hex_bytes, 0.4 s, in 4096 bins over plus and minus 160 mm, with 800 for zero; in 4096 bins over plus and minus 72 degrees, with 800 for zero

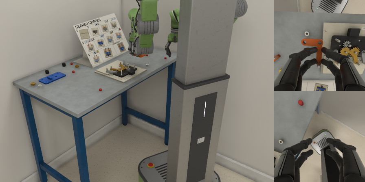R 240 687 1761, 0 100 0, 99 0 -16, 36, tips 19 -26 147, 18 26 146, -18 26 147, -18 -26 147. L -9 684 1768, 0 100 0, -61 0 -79, 8, tips 19 11 145, 18 -12 145, -18 -14 145, -18 11 146. Base. Camera 776, 0 48 88, 100 1 0

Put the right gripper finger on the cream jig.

8068247FF8047FE800B6580080080080080080080080080080080080081E7EB7F57FD7FC800FFF80080080080080080080080080080080080085C8B4800
